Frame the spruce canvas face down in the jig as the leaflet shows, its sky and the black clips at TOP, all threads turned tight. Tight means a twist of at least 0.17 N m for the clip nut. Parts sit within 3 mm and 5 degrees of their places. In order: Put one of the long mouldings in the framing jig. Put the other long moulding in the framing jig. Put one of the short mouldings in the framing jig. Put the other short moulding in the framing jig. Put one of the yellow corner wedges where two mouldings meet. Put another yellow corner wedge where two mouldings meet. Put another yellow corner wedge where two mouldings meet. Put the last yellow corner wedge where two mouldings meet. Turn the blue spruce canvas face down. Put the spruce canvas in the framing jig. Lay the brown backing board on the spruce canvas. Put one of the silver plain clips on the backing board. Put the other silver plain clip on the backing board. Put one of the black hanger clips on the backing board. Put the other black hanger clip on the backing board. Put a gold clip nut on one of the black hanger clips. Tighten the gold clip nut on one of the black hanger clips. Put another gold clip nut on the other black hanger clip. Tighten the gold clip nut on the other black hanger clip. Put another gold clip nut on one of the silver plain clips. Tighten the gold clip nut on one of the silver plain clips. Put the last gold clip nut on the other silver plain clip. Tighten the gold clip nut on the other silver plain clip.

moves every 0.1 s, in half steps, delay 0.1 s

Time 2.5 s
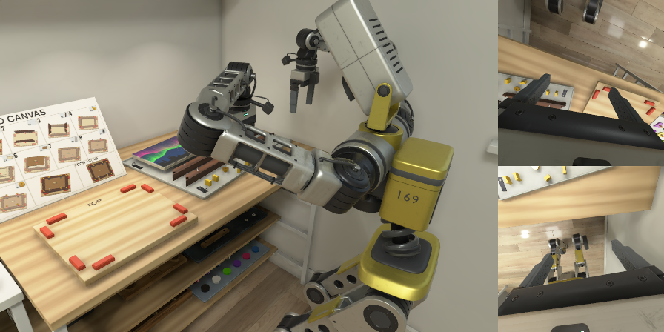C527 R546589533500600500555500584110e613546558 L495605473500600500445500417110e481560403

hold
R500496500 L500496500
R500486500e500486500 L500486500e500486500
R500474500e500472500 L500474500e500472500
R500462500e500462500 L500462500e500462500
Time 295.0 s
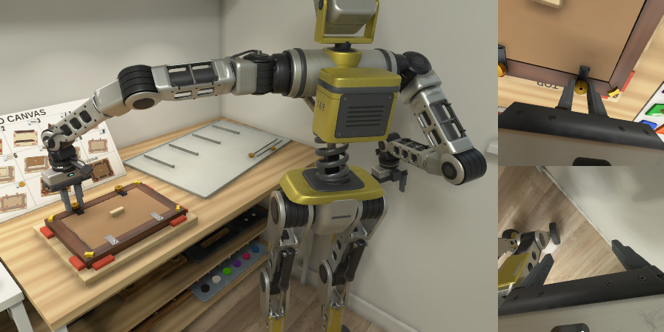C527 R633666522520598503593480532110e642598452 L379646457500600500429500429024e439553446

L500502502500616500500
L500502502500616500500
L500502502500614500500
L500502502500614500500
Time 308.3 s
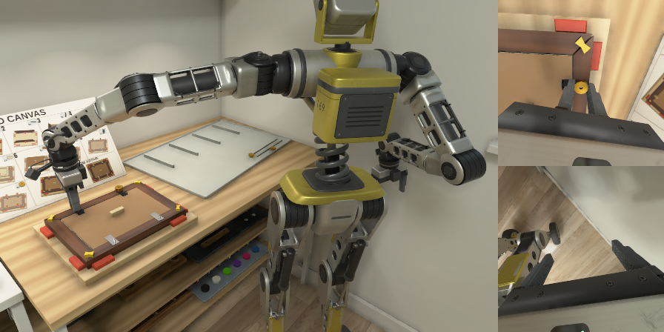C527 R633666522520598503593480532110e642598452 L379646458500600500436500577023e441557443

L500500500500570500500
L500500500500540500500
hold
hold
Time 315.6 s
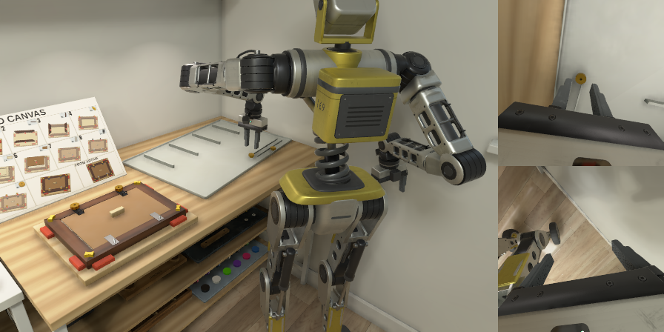C527 R633666522520598503593480532110e642598452 L506647575500600499416500554036e457568530

hold
L500500500
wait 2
L500500500500502500500
hold
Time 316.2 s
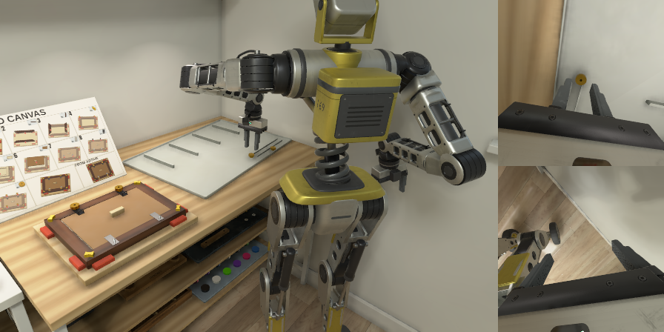C527 R633666522520598503593480532110e642598452 L506647575500600500416500554036e457568529

hold
L500506502
L502516504
L502528504502500498500
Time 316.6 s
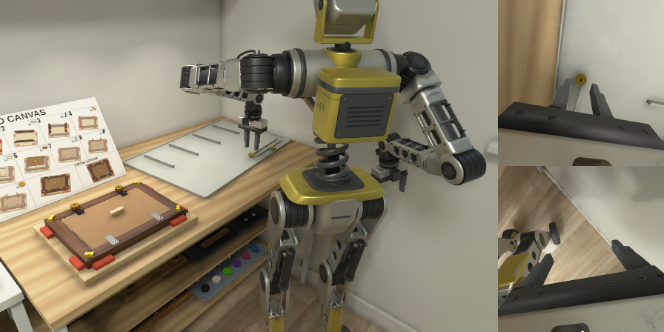C527 R633666522520598503593480532110e642598452 L506648576500600500416500554036e457568530

L500534502
L500532500
L500526500
L500518500
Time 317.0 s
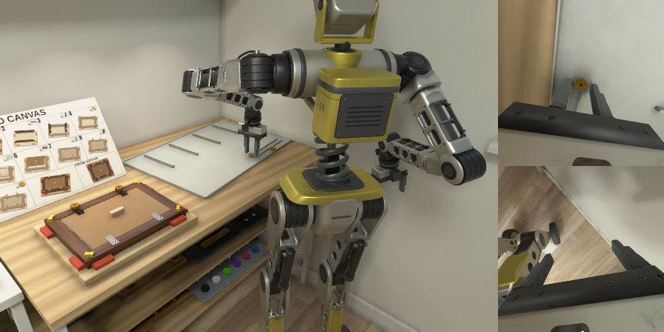C527 R633666522520598503593480532110e642598452 L507655576501600500416500554036e458571530

L500512500
hold
L500502500
hold
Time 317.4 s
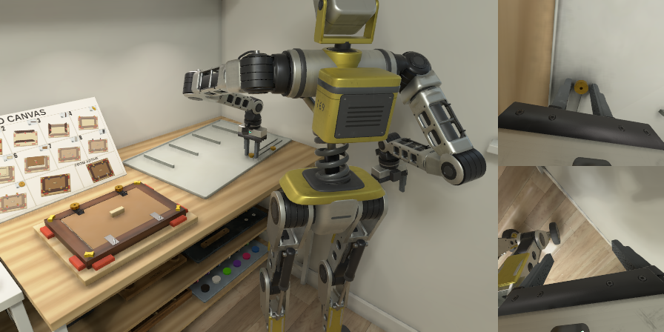C527 R633666522520598503593480532110e642598452 L507657576501600500416500554036e459573530

hold
L500500500500500500464
hold
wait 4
L500488500
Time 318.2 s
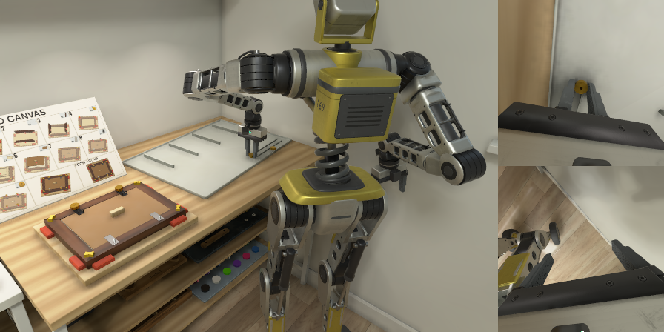C527 R633666522520598503593480532110e642598452 L507657576501600500416500554024e459573530

L500474500
L500456500
L500446500e488468501
L500440500
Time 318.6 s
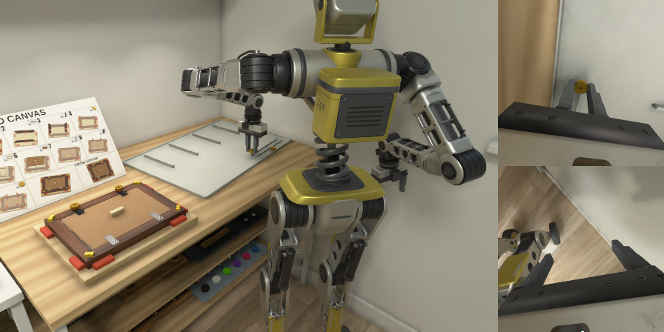C527 R633666522520598503593480532110e642598452 L507650576501600501416500554024e458570529

L500444500
L500458500
L500476500
L500488500
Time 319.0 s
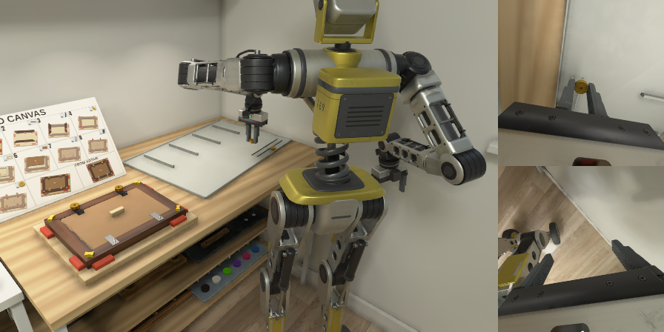C527 R633666522520598503593480532110e642598452 L507640576501600501416500554024e455564529

hold
hold
hold
B500500505
B500500519
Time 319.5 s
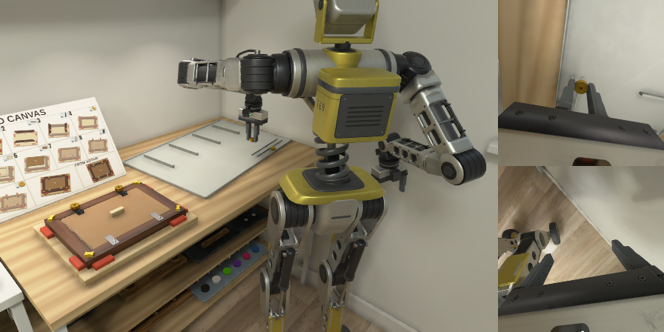C527 R633666522520598503593480532110e642598452 L507639576501600500416500554024e455564529

L498500500 B500500537
L496500500500498500500 B500500550
B500500553
L500500498 B500500544
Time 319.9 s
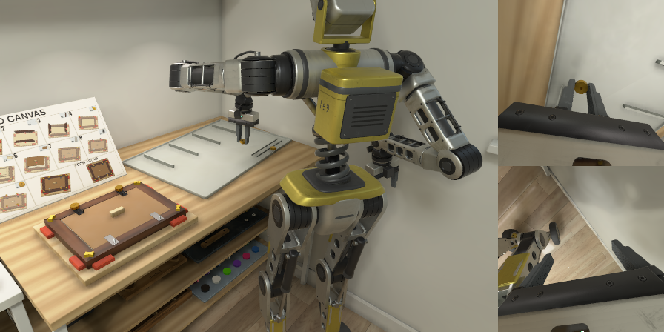C527 R627666529519598505588480542110e644598459 L495639569500600500410500544024e451564518

B500500527
L502500500
L502500502
L502500502
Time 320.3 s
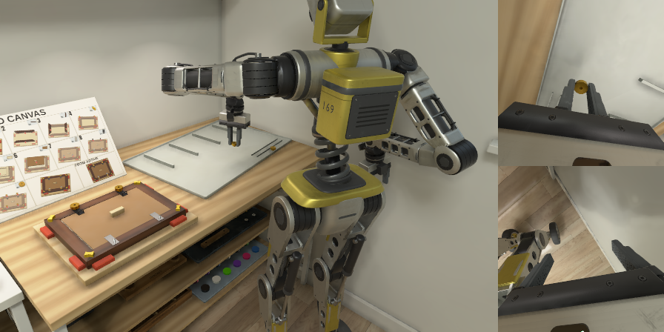C527 R624666533519598506585480548110e646598467 L489639564500600501407500537024e447564508

hold
hold
L495500486500490500500
L488498469500474500500
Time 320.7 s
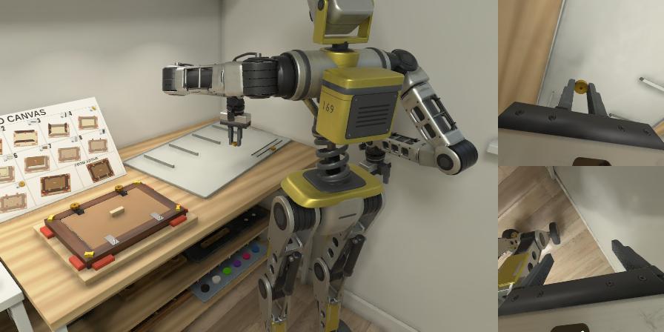C527 R624666533519598507585480548110e645598466 L490639564500600500407500537024e448564509

L476496444500454500500
L466496422500436500500
L459496403498422500500
L456496393498412498500
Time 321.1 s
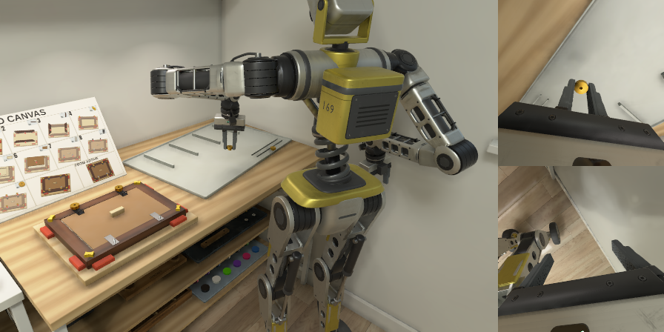C527 R624666533519598506585480548110e646598466 L484638550500600501400500499024e442564498

L454496387498408498500e466482384
L454494387498406500500
L454494389498406500500
L454494387500406500500
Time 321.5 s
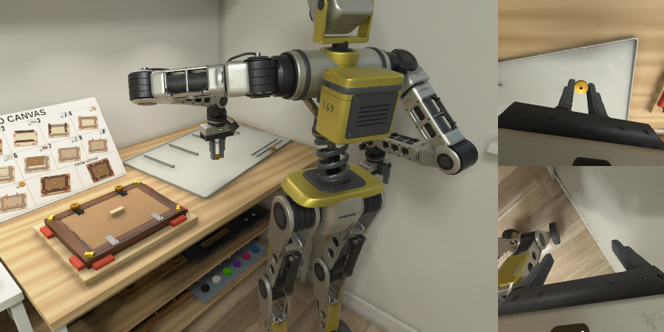C527 R624666533519598507585480548110e646598466 L474637526501600500423501437024e434561474

L452494387500406500500
L452496387498406500500
L454496387498408500500
L454494387498408500500e553450374
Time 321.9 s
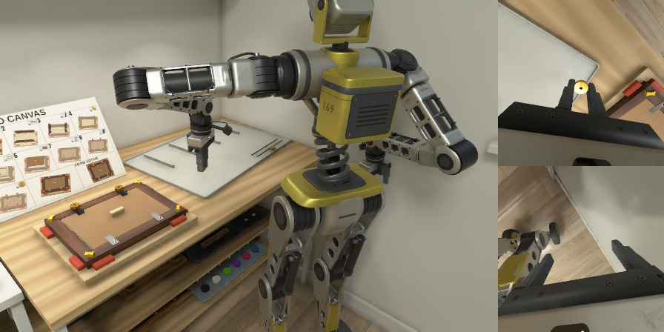C527 R624666533519598507585480548110e645598467 L464636502500600500481500402024e437554445

L454494387498406500500
L454494387500406500500
L452494387500408500500
L452494387498408500500e586460420
